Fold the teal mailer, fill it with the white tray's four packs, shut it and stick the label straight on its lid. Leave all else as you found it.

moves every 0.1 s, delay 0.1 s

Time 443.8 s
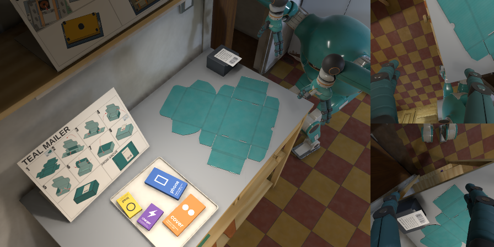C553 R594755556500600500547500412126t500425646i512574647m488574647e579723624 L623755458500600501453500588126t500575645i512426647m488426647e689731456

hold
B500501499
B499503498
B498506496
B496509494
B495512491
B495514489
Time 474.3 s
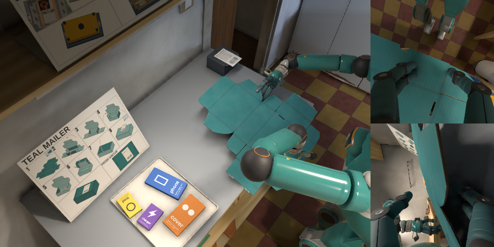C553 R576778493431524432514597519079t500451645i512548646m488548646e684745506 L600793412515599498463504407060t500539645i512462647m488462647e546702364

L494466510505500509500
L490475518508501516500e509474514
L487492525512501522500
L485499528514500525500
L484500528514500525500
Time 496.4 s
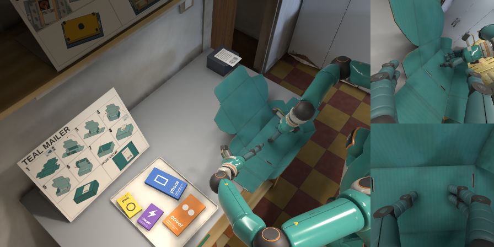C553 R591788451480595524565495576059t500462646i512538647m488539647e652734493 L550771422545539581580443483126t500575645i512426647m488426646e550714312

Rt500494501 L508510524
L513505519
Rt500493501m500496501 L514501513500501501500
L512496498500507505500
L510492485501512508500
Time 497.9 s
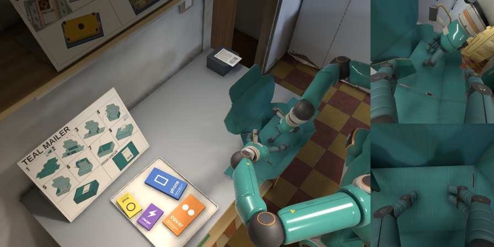C553 R591788451480595524565495576060t500461645i512538647m488538647e652734493 L576769428556550566583468454126t500575645i512425646m488426647e547710321

L503512526
L498513522
Rt500492501 L497508513i500499500
Rt500492501 L497500498i500498499
Rt500492501m500496501 L494490475
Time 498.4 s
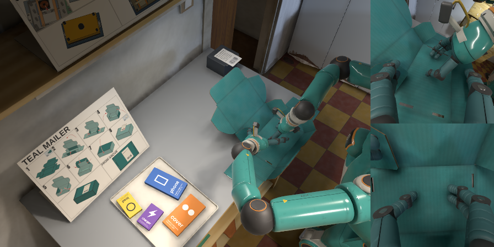C553 R592788451480595524565495576060t500461645i512538647m488538646e652734493 L578774438557550566582468453126t500575645i512428647m488426647e545716332

Rt500492500 L486485458i500498499e510482460
L473490456499499499500i500499500e511483464
L463496461498499498500
L459502463497498498500
L464506464497497503500
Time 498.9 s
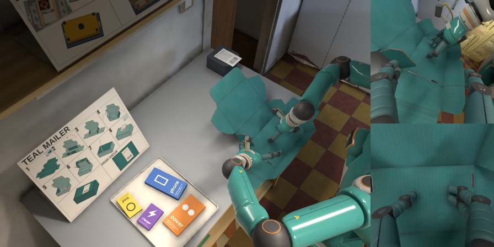C553 R592789451480595524565494576060t500460645i512538647m488537646e652734493 L565769417556550566583466456126t500575645i512426647m488426647e549709315

Rt500493501m500497501 L485518464498497514500
L502527464498497524500
L509530465498498528500
L508526470499498525500
Rt500493502 L504514484500499514500
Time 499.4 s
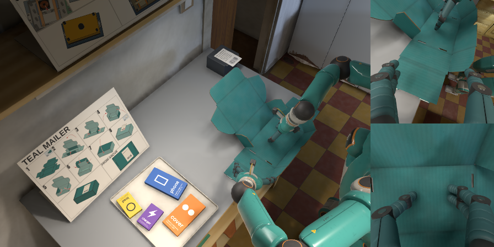C553 R592789451480595524565494576060t500461645i512538647m488538646e652734493 L561781397531568566592496461126t500575645i512426647m488426647e558701300

L500504496
Rm500497502
hold
Rt500493501
hold
L499502501
Rm500497501
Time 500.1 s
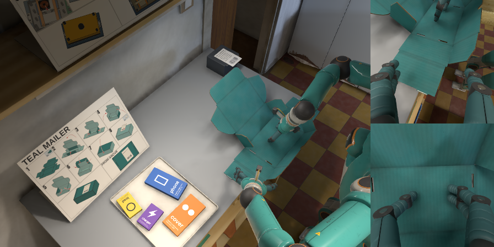C553 R592788451480595524565495576060t500461646i512538647m488538647e652734493 L562783395525571566592503462126t500575645i512426647m488426647e561699297

L498502500
hold
Rt500494501
L499501501
L504504506
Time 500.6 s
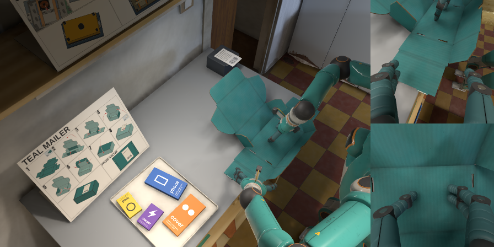C553 R592788451480595524565495576060t500461646i512538647m488538647e652734493 L562783395525571566592503462126t500575645i512426647m488426647e560699297

L512508514
Rm500497501 L515508519
L514504519
L503497517
L488489515e495496509
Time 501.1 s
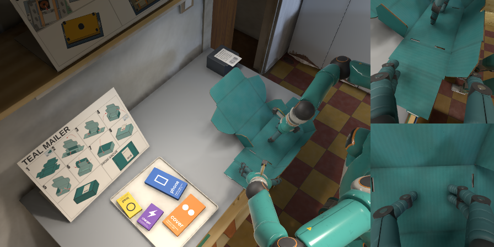C553 R591788451480595524565495576060t500461646i512538647m488538646e652734493 L568785402525571566592503462126t500575645i512426647m488426647e556702302

Rt500494500 L482485518
L483484522
L490487526
L497489529
L506492529
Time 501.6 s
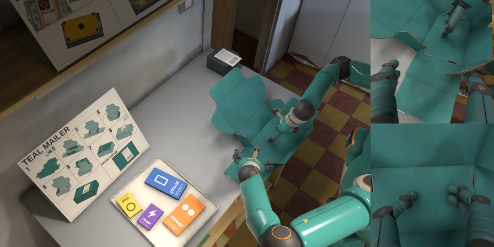C553 R591789451480595524565494576060t500461645i512538647m488538646e652734493 L562778414525571566592503461126t500576645i512426647m488426647e553702309

L513496528
L520501523t500499501
R500514500499500499500 L525505517
Rt500495502 L526509510
L527512503t500499500e496501514
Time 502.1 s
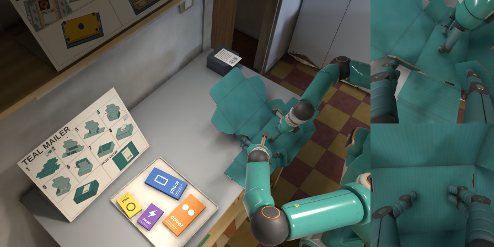C553 R591789451481595524565494575060t500461645i512538647m488538646e652734493 L572777426525571566592503462126t500575646i512426647m488426647e548702321

Rm500497502 L519510500500500499500e498503509
Le499502503
R501514501t500494501 L489499498t500501499
L474493496t500502499e504495488
L465488494500499500500e506499481
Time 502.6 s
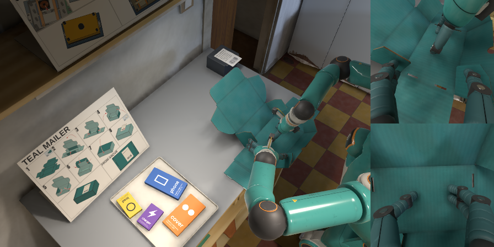C553 R591788451480595524565495576060t500461646i512538647m488538647e652734493 L575779425525571566592503462126t500574646i512426647m488426647e547702324

L464492482
Rm500497501 L464497468
L467500464501502498500
L472503468501504495500
L483509492503508488500
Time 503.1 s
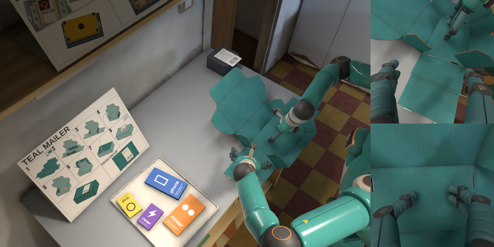C553 R591788451480595524565495576060t500461646i512538647m488538647e652734493 L557776411528570566592501461126t500575645i512426647m488426647e553702309

L495514519506512482500
L500511523505509486500
L500504511502503494500
hold
hold
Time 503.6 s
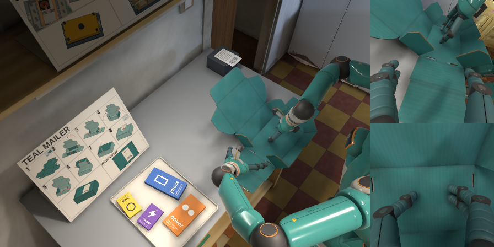C553 R591788451480595524565495576060t500461645i512538647m488538647e652734493 L555779416549557565585486449126t500575645i512426647m488426647e549713315

hold
L498502501500500500500t500503498i500497498m500497498
Lt500512494i500488494m500488494
Lt500520486i500478487m500478487
Lt500523483i500476484m500476484
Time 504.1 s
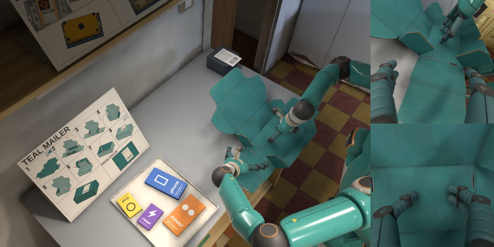C553 R591788451480595524565495576060t500461645i512538647m488538647e652734493 L555779416549557566585486449126t500582642i512420644m488420644e549714315

Lt500518485i500482487m500482487
Lt500509491
hold
hold
L499505508501506499500m500499499e497518509
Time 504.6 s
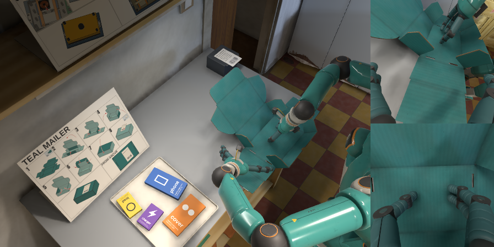C553 R591788451480595524565495576060t500461645i512538647m488538647e652734493 L555779416549557566585486449126t500601626i512398629m488398629e549714315

L499510516502513499500e495536520
L499512519503515498500e497544526
L500510520503514498500e500546528
L505510521504513497500e504547530
L509509523505512496500e508548533
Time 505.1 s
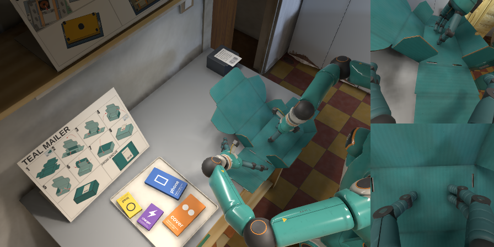C553 R591788451480595524565495576060t500461645i512538647m488538647e652734493 L556784424565553555570487430126t500601626i512398629m488398629e548731325

Rm500498501 L512506525505511496500e513546534
L515505521505509496500e515541531
L516503507504506498500e512526510
Rt500495500 L516500493503503500500
L516499486502501501500
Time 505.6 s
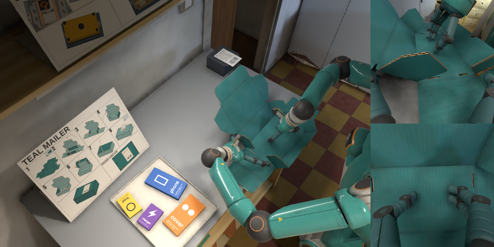C553 R591788451480595524565495576060t500461645i512538647m488538646e652734493 L564786431576544548557490418126t500601626i512398629m488398629e554753339

L516500485503501501500
L516501485504501501500
L516502487505499501500
Rt500495501 L515504492508495501500e517517475
L514506497510491501500e526528475
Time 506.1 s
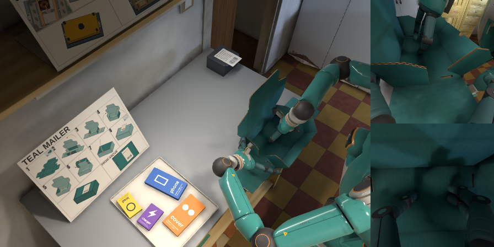C553 R591789451481595524565494575060t500461645i512538647m488538646e652734493 L573786424574542552558499418126t500601626i512398628m488398629e557755327

L512505504508486500500e525524477
L511503508505484499500t500501500m500501500
Rt500496502 L506500506502490498500t500498502i500504503m500502502
L501499503501497498500t500496504i500505504m500503503
L498498503500499498500
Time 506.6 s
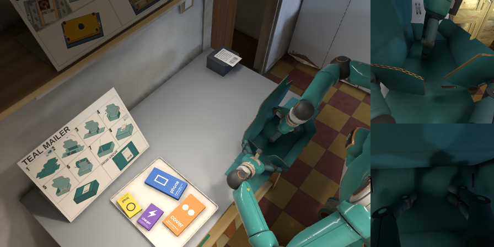C553 R591788450480595524565494576060t500461645i512538647m488538646e652734493 L577786426562536570574506433126t500601626i512397628m488399630e567765316

L496497503499499498500i500502502
L495497503499499498500t500497502i500503502m500502501
Rm500497501 L495497503499499498500t500497502m500502501
Rt500495501 L495498503i500503502m500502501
L496498502500499499500t500497502i500503502m500503501
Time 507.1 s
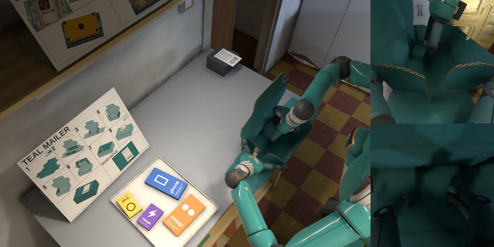C553 R591788450480595523565495576060t500462645i512538647m488539646e652734493 L576785427562535570574502433126t500597629i512401631m488402632e567764317

L497499500499499499500t500496503i500503502m500503502
Rm500496502 L497500499t500495504i500504503m500503502
L498500500499500499500t500495504i500504503m500504502
Lt500495504i500505504m500504503
R500514501 L500500503t500495504i500506504m500504503
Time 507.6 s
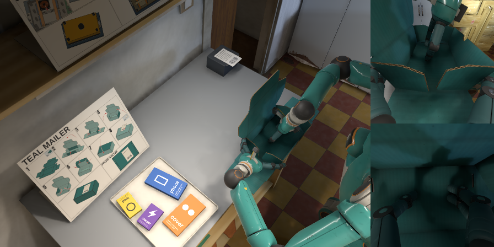C553 R592788451480595524565495576060t500461645i512538647m488538647e652734493 L575784427562534571575501434126t500593632i512403632m488407635e567764317

L502500505t500495503i500506504m500504502
Lt500492505i500509505m500506503
Rm500496501 L502501504m500506502
hold
Li500506503m500505502
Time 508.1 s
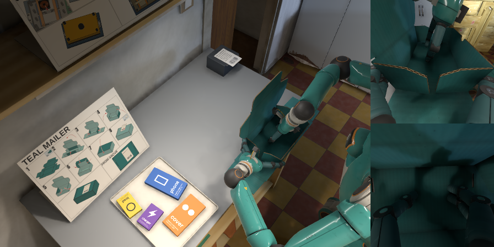C553 R591788450480595524565494576059t500462645i512538647m488539647e652734493 L575784427562534571575501434126t500589635i512408635m488414638e566764317

Lt500495504m500505503
Lm500505503
Lt500495503m500505503
R500514502 Lt500494503m500507503
R499514504m500496500 L501502505m500508504 B498500500
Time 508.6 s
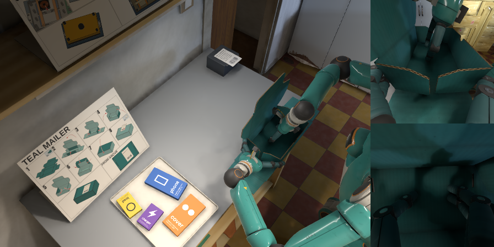C553 R591788450480595524565494576059t500462645i512538647m488539647e652734493 L575784427562534571575501434126t500589636i512411636m488416640e566764317

R498514506 L500502508 B496501501
R497514509 L499501510 B493502501
R496514511 L498502512t500496503 B491503501
R495514512m500495501 L497502514 B489504501
R494514514t500495501 L496502516 B488504501
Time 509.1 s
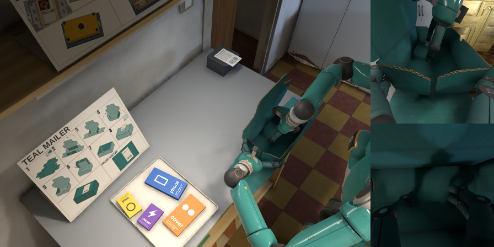C553 R591788450480595523565495576060t500462645i512538647m488539646e654734492 L575784427562534571575501434126t500588637i512413637m488418641e567764318

R494514515 L496502517 B487504502
R494514515501502499500 L496502517t500498502i500498500m500501501 B486504502
R494514515 L496502517t500499501i500498499m500498499 B486504502
R494514515500501499500t500494501 L496502516 B487504501
R495514514 L496502516 B488504501
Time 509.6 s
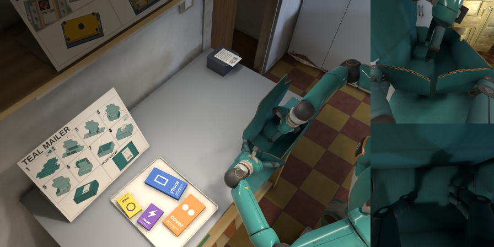C553 R591788450480595524565495576060t500461645i512538647m488539646e659732487 L575784427562534571575501434126t500590636i512411636m488416640e569765318

R495514512m500495501 L496502514499500500500 B490504501
R496514509 L497502512m500502501 B492503501
R497514507 L498502509 B494502501
Rt500495501 L499502507 B496501501
R500514502
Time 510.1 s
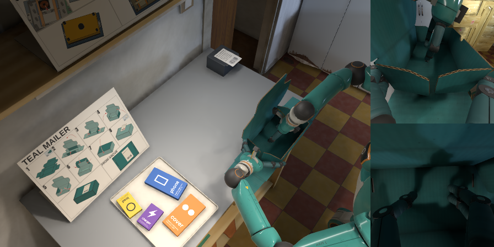C553 R591789450480595524565495576060t500461645i512538647m488538647e662731483 L575784427562535571575501434126t500590636i512410636m488415639e571764319

hold
hold
R500476503500500500500 L499501501500500500500t500498501i500500501m500501501
R502451505m500494501 L500501501t500499500i500500501m500501500
R504439507500498502500t500501500m500500499 Lt500502499i500499499m500499499
R511447508498494504500t500503499i500498499m500502499 L501501499t500503498i500498498m500498498
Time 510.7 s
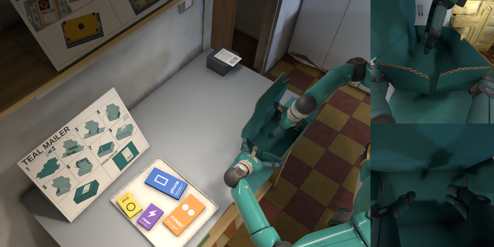C553 R592778452480595524565495576062t500457646i512538647m488534647e662726484 L575784428562535571575501434126t500590636i512409636m488415639e571764319

R518466515495485510500t500504499
R525489521492477515500t500505500i500497500m500501500 Li500499499m500498499
R530500524491473518500t500501500i500499500m500499500
R529502523492473519500t500505500i500496500m500495500
R526504521492474518500t500503500i500498500m500498500
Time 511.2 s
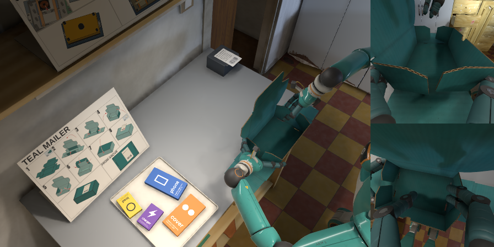C553 R602762460455589504537515592056t500462646i512535646m488535646e690721498 L575784428562535571575501434126t500593633i512407634m488412637e571764319

R523507521492474517500t500506499i500496500m500497500 Li500499500
R519511521493476516500t500502500i500499500 Lt500499501
R515514521494478515500t500504500i500497500m500496500e538519493
R513516520494479515500t500500501i500500501m500499500e525537489 Lt500498501
R513519520494478515500t500506499i500496499m500496499e513552485 Li500502501
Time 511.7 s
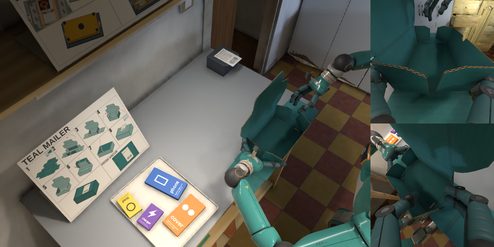C553 R613766470437570466485532594048t500467645i512532646m488531647e724727499 L575784427562535571575501434126t500594633i512405633m488412637e571764319

R513520520494477515500t500502500i500498500m500499500e501553483
R511529515493478515500t500504499i500497499m500497499
R506536510494480514500t500500501i500499500m500500501 Li500502501
R497533498496486510500 Li500502501
R488521486
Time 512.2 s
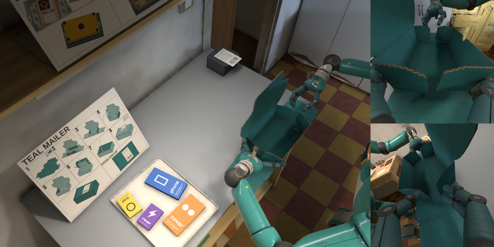C553 R619779479441545433441533574041t500471645i512529646m488528646e723752491 L575784427562535571575501434126t500593633i512406634m488412637e571764319

R484511480 Li500501501
R484504480 Lt500501500i500501501
R489501488 Lt500501499m500508506
R496500495t500500499i500500501 Li500501500m500509507
Lt500497502i500502501m500501502
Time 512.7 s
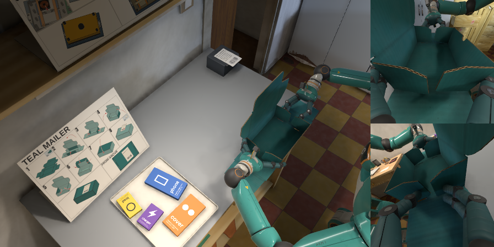C553 R612784471443542430436531570042t500470646i512529646m488529647e717758488 L575784427562535571575501434126t500594633i512407634m488413638e571764319

R500501500 Lt500488508i500508505m500503501
Lt500478512i500514508m500510503
Lt500475512i500518509m500517506
Lm500516506
Rt500499501 Lt500482507i500515506m500518507
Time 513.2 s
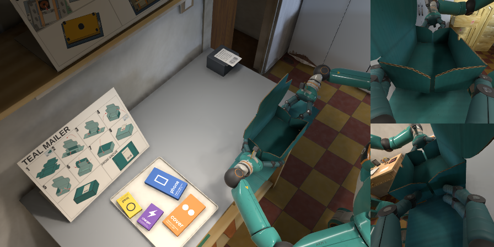C553 R612784470443542430436531571041t500471645i512529647m488529647e717758488 L575784427562535571575501434126t500582640i512416639m488418641e571764319

Lm500518507
hold
Rt500498501 Li500512505
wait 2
R520491503t500498500
R540483504498502499500t500495500i500503500m500503500
R545487499491509496500t500497500
R540498490484515494500t500497500i500503500m500503500 Lm500519507
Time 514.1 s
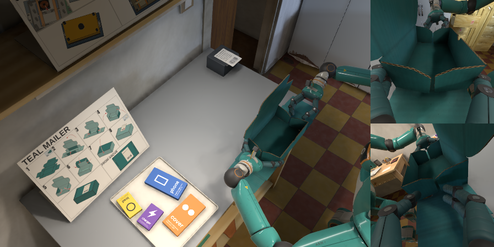C553 R621780472442542430438532571044t500468646i512529647m488529647e726755489 L575784427562535571575501434126t500582640i512419640m488420642e571764319

R534505486481518494500t500497500i500504500m500504500
R530507484480519494500
R528508484480519493500t500496500i500505500m500505500
R526510485479519493500
R518519489477519495500t500496500i500505500m500505500e530508471
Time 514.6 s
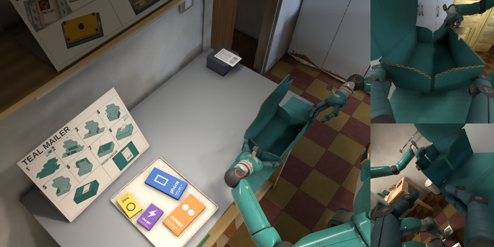C553 R639782465424528441468563571053t500464646i512534647m488534647e754754478 L575784427562535571575501434126t500582640i512419640m488420642e571764319

R508528493474519496500e518521468 Lt500483507m500520507
R499534497473519497500t500496500i500504500m500504500e506532465
R494538499472518498500t500496500i500503500m500503500e498537463
R493540499472518499500i500503500m500503500e494536462
R491539500473518498500t500497500i500503500m500503500
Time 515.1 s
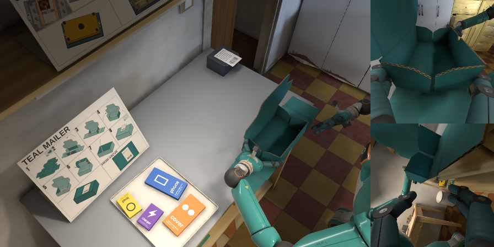C553 R642796462408511462495593538064t500459646i512540647m488540647e763767460 L575784427562535571575501434126t500583640i512419640m488420642e571764319

R486532505478515498500
R482522511484511499500
R479511516492505500500
R480504517498502499500 Lt500483507m500520507
R487500512
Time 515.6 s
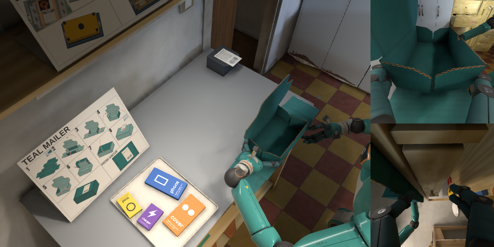C553 R634811466402502482502600503069t500456646i512542647m488543647e754780449 L575784427562535571575501434126t500583640i512419640m488420642e571764319

hold
R500500500
hold
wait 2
R501500499 Lt500484507m500521507
hold
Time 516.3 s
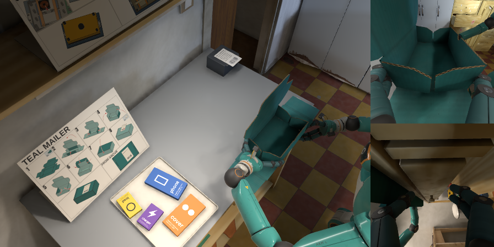C553 R631811469402503483503600503069t500456646i512542647m488543647e751780451 L575784427562535571575501434126t500583639i512420640m488420642e571764319

hold
hold
R502490502502499499500
R504481505504499497500
R505478506506499494500
R503477504508498493500t500501500i500499500m500499500
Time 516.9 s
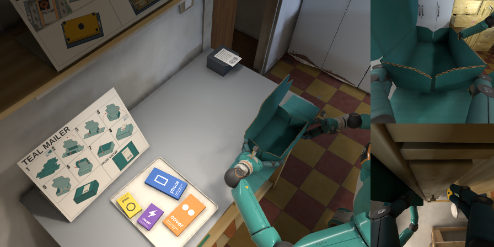C553 R632807470402506482505600506069t500456646i512542647m488543647e754777454 L575784427562535571575501434126t500584639i512420641m488421642e571764319

R501476503509497493500
R500475502509496492500i500500499m500500499
R499476500508496491500t500504499i500497499m500497499
R499475501508497491500t500508499i500494499m500494499
R501476502508497492500t500513498i500489499m500489499
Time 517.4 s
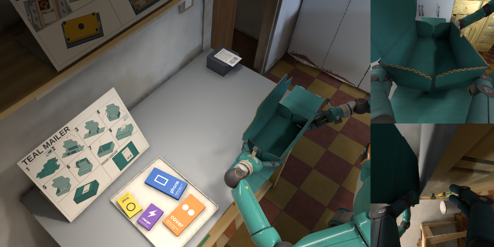C553 R633794471405523479519596522066t500459646i512541646m488542646e758757473 L575784427561534571575501434126t500585639i512419640m488421642e571764319

R502476503507496493500t500511499i500490500m500490500
R503477504505497494500t500494501i500501501m500501501 Lt500484507i500511505
R503477506505497494500t500488502i500505501
R503478506505498494500t500485501
R503479505504499495500t500489500 Lt500487505i500509504m500518506
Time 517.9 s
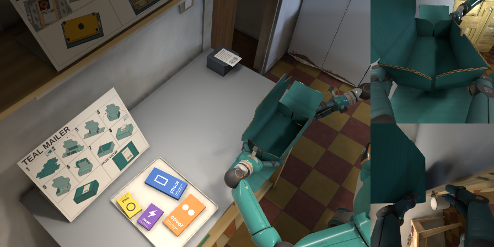C553 R635782473410538477529589535053t500465645i512535647m488535647e755730487 L575784427561534571576501435126t500585639i512419640m488421642e571765319

R502487502503499497500 L501501499t500491504i500505503m500514505
R501496501 L502501498t500494503i500502502m500511505
Lt500495503i500501501m500510504
R499499499t500498500
R494496497500499499500t500499500 L501501500m500510504
